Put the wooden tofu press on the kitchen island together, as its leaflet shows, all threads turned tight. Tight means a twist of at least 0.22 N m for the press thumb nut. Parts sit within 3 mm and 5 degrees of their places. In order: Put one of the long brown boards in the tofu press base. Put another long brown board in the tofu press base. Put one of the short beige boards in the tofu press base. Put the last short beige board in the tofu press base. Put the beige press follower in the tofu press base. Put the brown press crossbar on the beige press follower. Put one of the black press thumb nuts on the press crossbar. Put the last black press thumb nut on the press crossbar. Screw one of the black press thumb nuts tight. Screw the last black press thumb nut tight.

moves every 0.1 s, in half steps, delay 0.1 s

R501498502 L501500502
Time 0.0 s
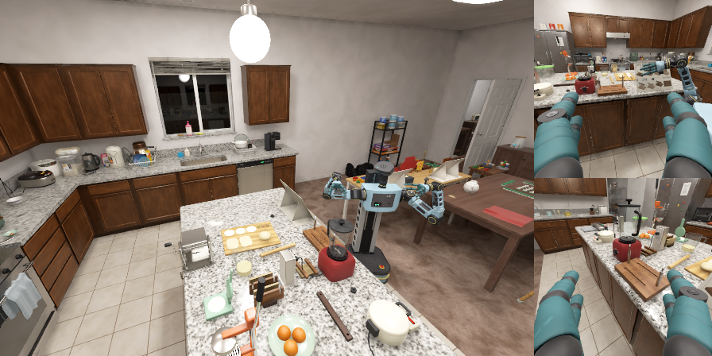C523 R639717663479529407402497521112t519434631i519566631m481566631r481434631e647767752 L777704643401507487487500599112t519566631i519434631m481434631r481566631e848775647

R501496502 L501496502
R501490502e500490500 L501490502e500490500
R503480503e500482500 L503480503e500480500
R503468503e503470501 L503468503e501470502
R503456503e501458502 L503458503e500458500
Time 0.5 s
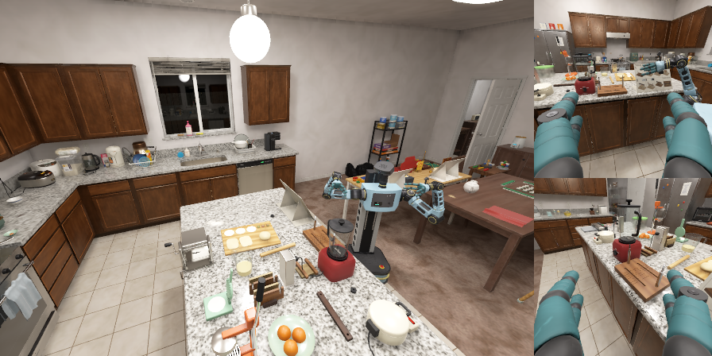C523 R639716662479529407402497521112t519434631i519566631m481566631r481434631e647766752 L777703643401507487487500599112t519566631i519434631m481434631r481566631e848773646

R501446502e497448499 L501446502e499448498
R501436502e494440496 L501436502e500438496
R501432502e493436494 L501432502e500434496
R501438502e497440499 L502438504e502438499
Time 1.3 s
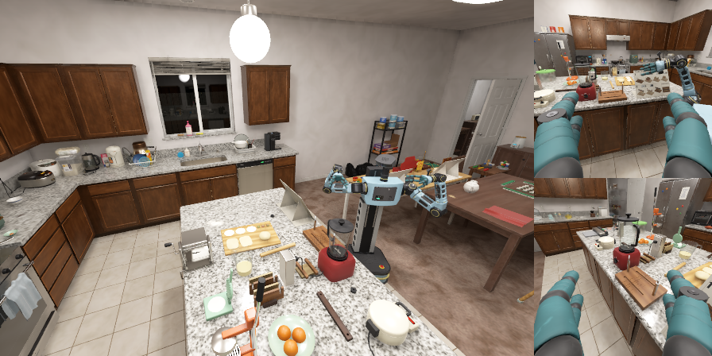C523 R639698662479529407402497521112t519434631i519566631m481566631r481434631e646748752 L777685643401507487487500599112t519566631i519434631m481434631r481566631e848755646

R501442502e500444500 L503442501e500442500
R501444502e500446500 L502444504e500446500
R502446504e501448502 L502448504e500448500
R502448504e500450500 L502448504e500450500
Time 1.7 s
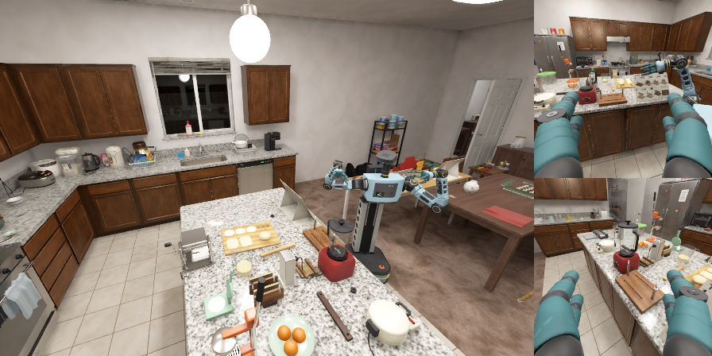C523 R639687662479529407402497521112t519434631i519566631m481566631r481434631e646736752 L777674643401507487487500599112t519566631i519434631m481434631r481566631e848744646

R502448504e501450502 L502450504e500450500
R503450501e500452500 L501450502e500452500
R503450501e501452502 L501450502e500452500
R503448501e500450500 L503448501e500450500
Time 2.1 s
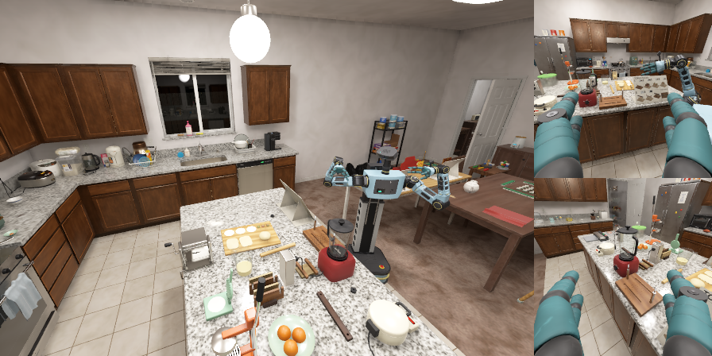C523 R639680663479529407402497521112t519434631i519566631m481566631r481434631e646730752 L777667643401507487487500599112t519566631i519434631m481434631r481566631e848737646

R502448504e503450501 L503448503e501450502
R502444504e500446500 L503446503e500446500
R502444504e500448500 L502446504e500448500
R501444502e500446500 L502444504e500446500
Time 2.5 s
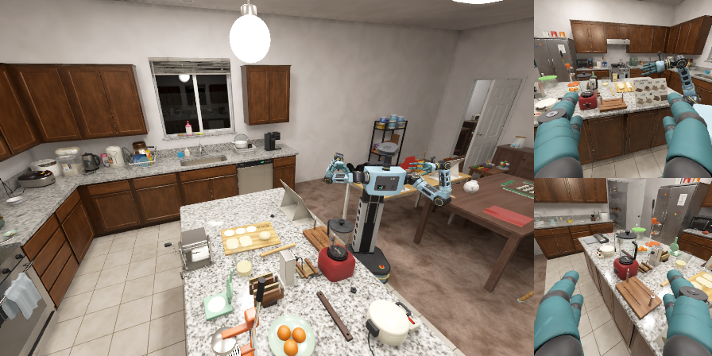C523 R639672662479529407402497521112t519434631i519566631m481566631r481434631e646722752 L777659643401507487487500599112t519566631i519434631m481434631r481566631e848729646

R501442502e500444500 L501442502e500444500
R503444501e501444502 L501444502e500444500
R503446503e501448502 L503446501e500448500
R503448503e501450502 L503448503e500450500
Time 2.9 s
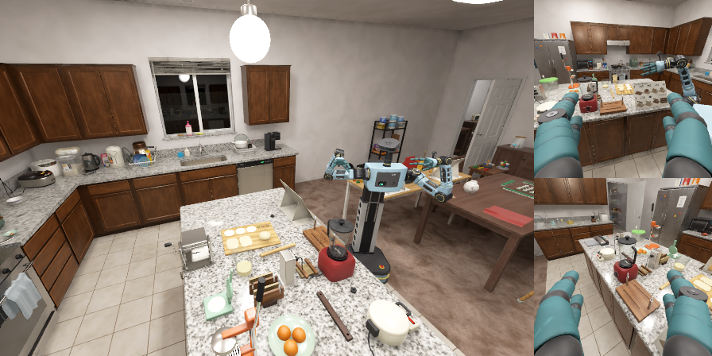C523 R638662662479529407402497521112t519434631i519566631m481566631r481434631e646712752 L777649643401507487487500599112t519566631i519434631m481434631r481566631e848720646

R502452504e503454503 L503454503e499454503
R501460502e507460506 L502462504e499464507
R501472502e507470506 L502472504e500474504
hold
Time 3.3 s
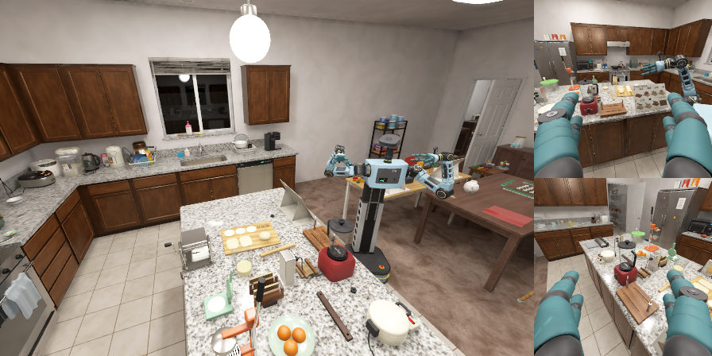C523 R639654662479529407402497521112t519434631i519566631m481566631r481434631e647703752 L777641643401507487487500599112t519566631i519434631m481434631r481566631e848711646

R503492503
hold
hold
hold
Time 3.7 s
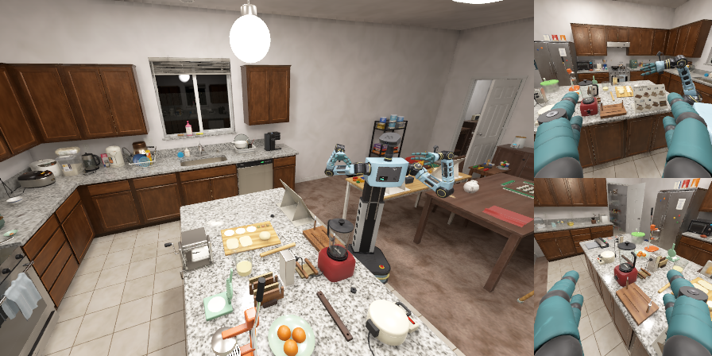C523 R639653662479529407402497521112t519434631i519566631m481566631r481434631e647702753 L777640643401507487487500599112t519566631i519434631m481434631r481566631e848710646

L501500502
L493504499498502496500e508494503
L477518492496502486500e519484505
L461536480494504476500e534470509
L449560463495504467500e551456517
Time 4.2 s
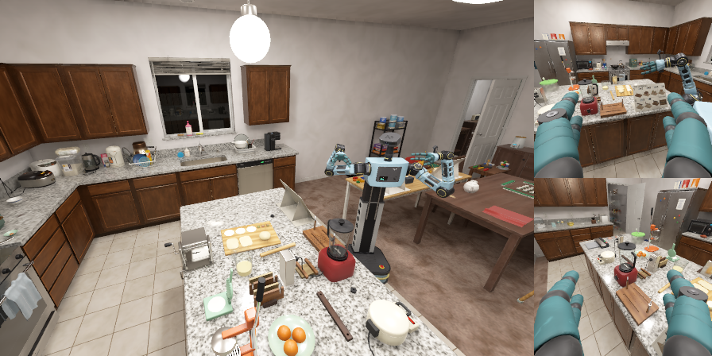C523 R639653662479529407402497521112t519434631i519566631m481566631r481434631e647702753 L775641642401509488488501599112t519566631i519434631m481434631r481566631e849709647

L447586442498504460500e566446526
L457612421501500456500e572438534
L479634402505494456500e580436548
L511650389509488459500e577438556
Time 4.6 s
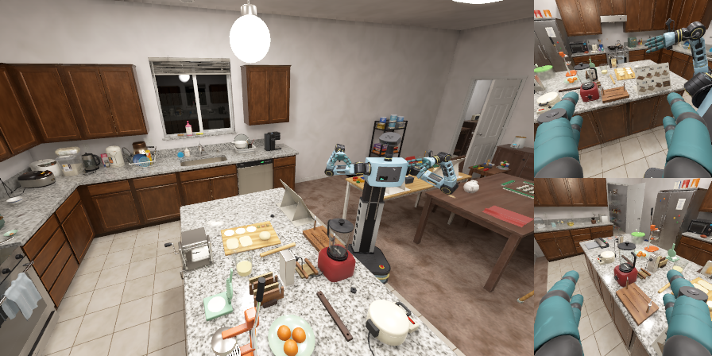C523 R639653662479529407402497521112t519434631i519566631m481566631r481434631e647702753 L766654634405530490492506599112t519566631i519434631m481434631r481566631e858702650

L544656385510482463500e573442564
L572652390511476469500e567450569
L588636405511474476500e557460567
L584610427510476483500e544470557
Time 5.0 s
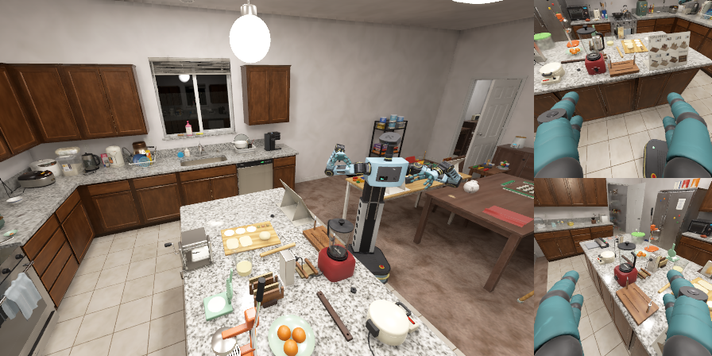C523 R639653662479529407402497521112t519434631i519566631m481566631r481434631e647702753 L770679615414550486485503599112t519566631i519434631m481434631r481566631e870693659

L566576452506482489500e528480540
L542542475503490492500
hold
hold
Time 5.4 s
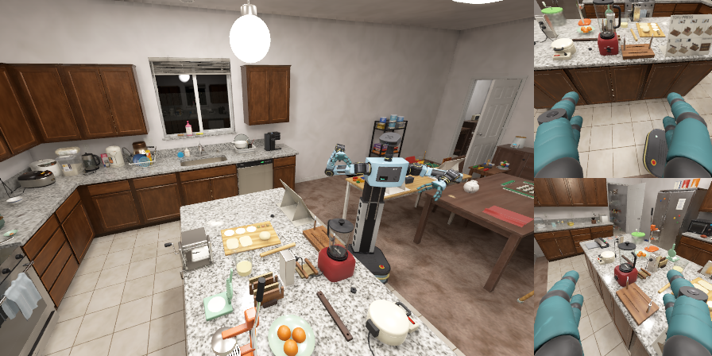C523 R639653662479529407402497521112t519434631i519566631m481566631r481434631e647702753 L782694605420557479475500597112t519566631i519434631m481434631r481566631e876689667

hold
L501500502
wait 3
L502498504
hold
hold
R501498502
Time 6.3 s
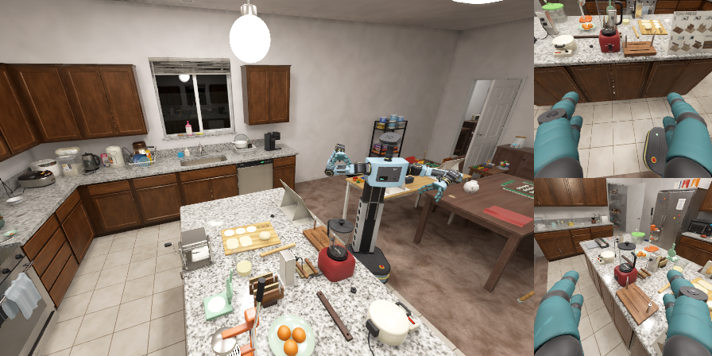C523 R639653662479529407402497521112t519434631i519566631m481566631r481434631e647702753 L782695604421558479474500597112t519566631i519434631m481434631r481566631e876689667

R499496492
R497490468503498501500
R497486434506494504500
R500486393511490504500
R506496352513488505500 L501500502
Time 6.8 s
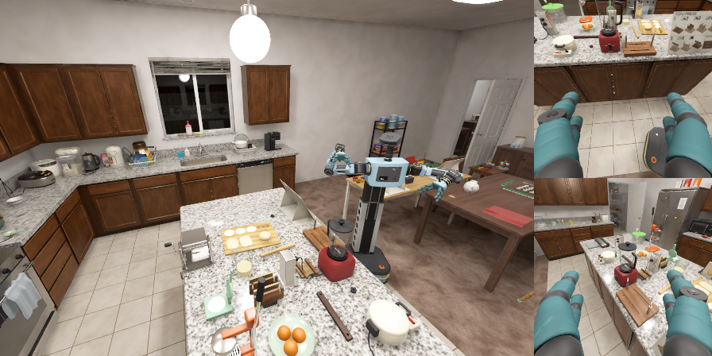C523 R638651658480530407402496520112t519434631i519566631m481566631r481434631e644699750 L782694605421558479474500597112t519566631i519434631m481434631r481566631e876689667

R519516313516484502500
R537546283518482501500
R559584268521480498500
R581620269522480495500
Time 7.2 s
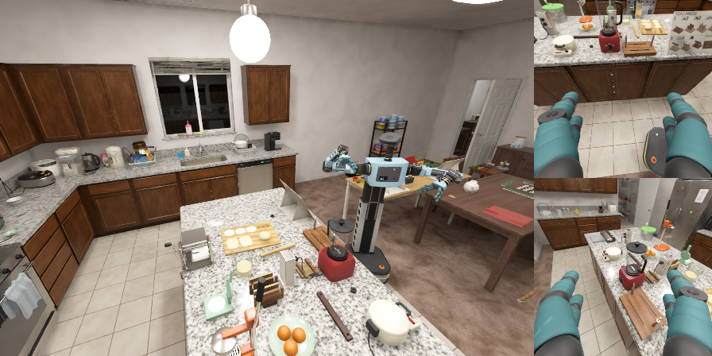C523 R640653630488539409401493510112t519434631i519566631m481566631r481434631e634685733 L782695605421558479474500597112t519566631i519434631m481434631r481566631e876689667

R598650288522480495500
R608662321519480494500e506514347
R605658359517482493500e515530369
R590636400514486492500e520538400 Le497504497
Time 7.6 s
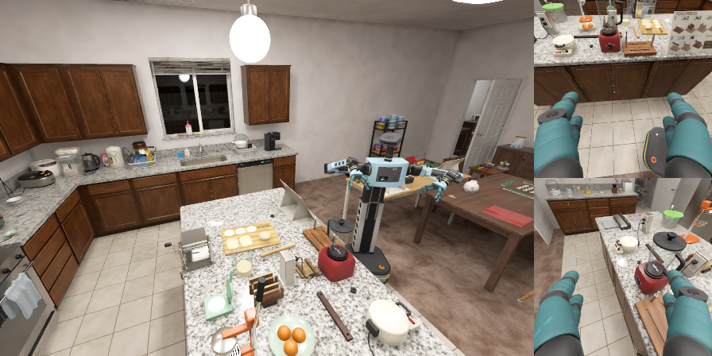C523 R654675593500552414400496498112t519434631i519566631m481566631r481434631e631681705 L782695604421558479474500597112t519566631i519434631m481434631r481566631e876689668

R565598439508492494500
R538556473506496498500
R518524492502498499500
hold
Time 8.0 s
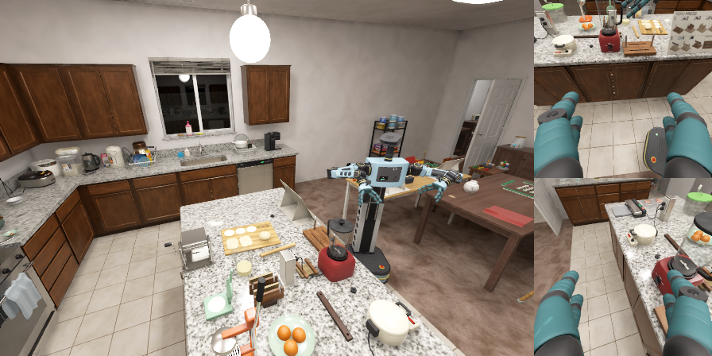C523 R666694580507557418400500492112t519434631i519566631m481566631r481434631e634686692 L782695604421558479474500597112t519566631i519434631m481434631r481566631e876689668

hold
R501500502
hold
hold
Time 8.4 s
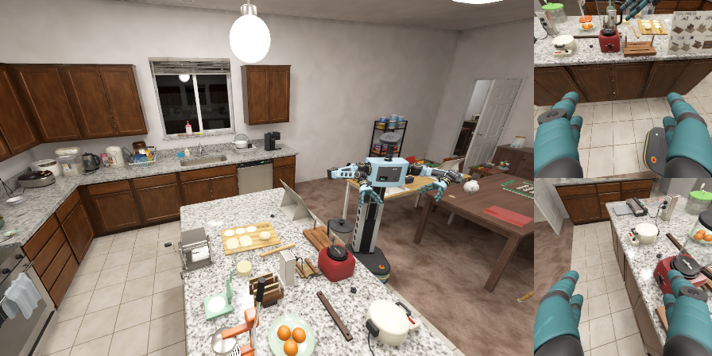C523 R667695579507558419400500491112t519434631i519566631m481566631r481434631e634686691 L782695605421558479474500597112t519566631i519434631m481434631r481566631e876689668

hold
R500498504
R501496506
hold
hold
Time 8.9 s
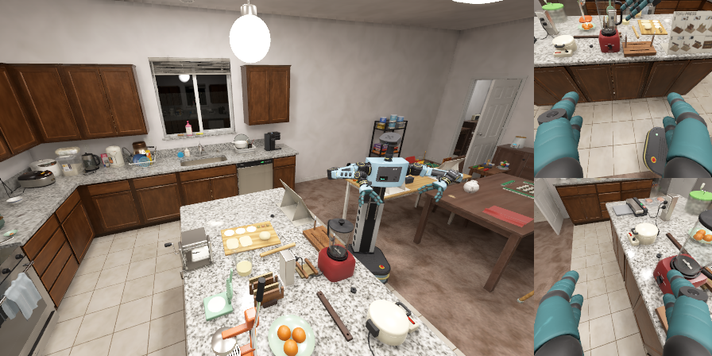C523 R667695580507558419400500491112t519434631i519566631m481566631r481434631e634686692 L782695605421558479474500597112t519566631i519434631m481434631r481566631e876689668

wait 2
B499498499
B498494496
B496488492
B493482489
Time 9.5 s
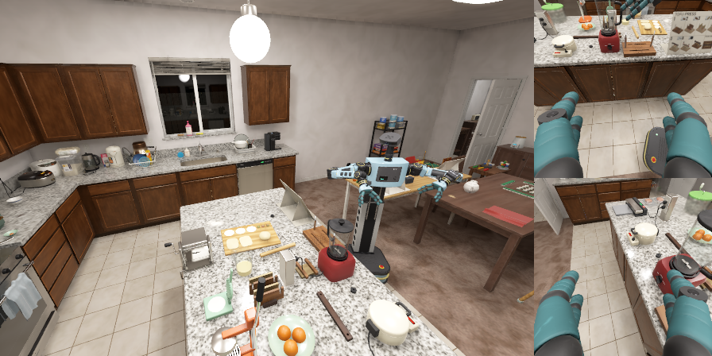C523 R666695580507558419400500492112t519434631i519566631m481566631r481434631e633686693 L781695605421557479475500597112t519566631i519434631m481434631r481566631e875689668

B491477486
B489472482
B487467479
R499500503 B485462476
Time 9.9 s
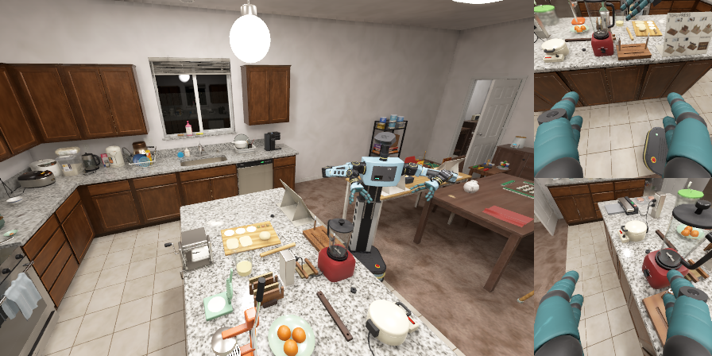C523 R650694589503558418400500496112t519434631i519566631m481566631r481434631e622686703 L767695609420557483479500598112t519566631i519434631m481434631r481566631e864689667

B483458473
B482454471
B480450468
B478446466
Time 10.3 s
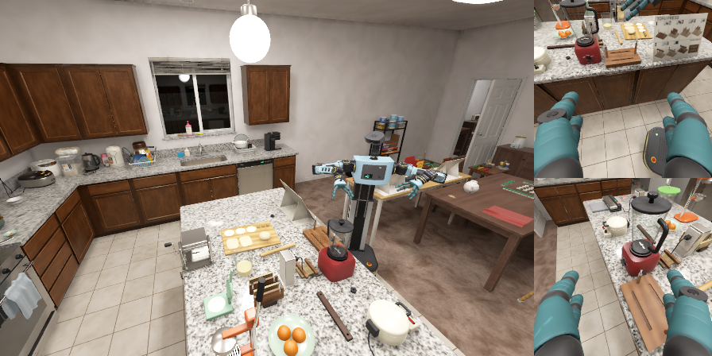C523 R623695607497558418400500504112t519434631i519566631m481566631r481434631e604686723 L741695617419557489487500599112t519566631i519434631m481434631r481566631e842689668

B477443464
B476440462
B475438460
B474436460
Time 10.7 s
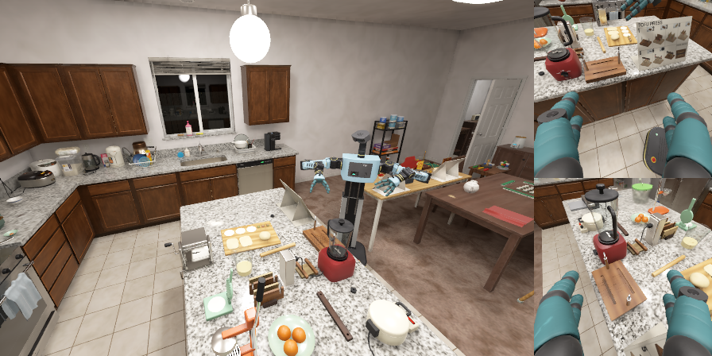C523 R588695635488558419401500515112t519434631i519566631m481566631r481434631e582686752 L706695632418558498497500600112t519566631i519434631m481434631r481566631e812689672

B473435459
B473434458
B472433457
B472432457
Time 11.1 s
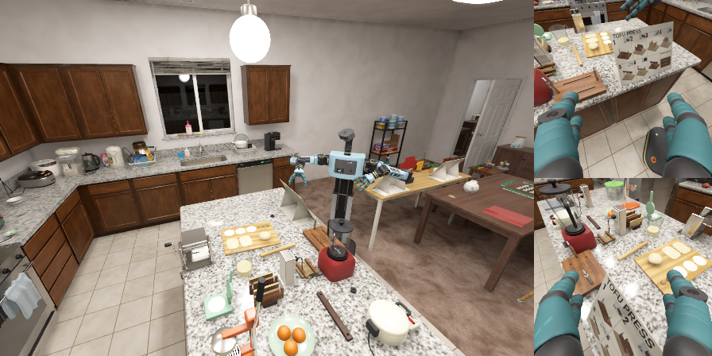C523 R551695672478558421404500527112t519434631i519566631m481566631r481434631e560686788 L668695655419558508510500600112t519566631i519434631m481434631r481566631e778689681

B472433457
B473434457
B473435458
B474436460
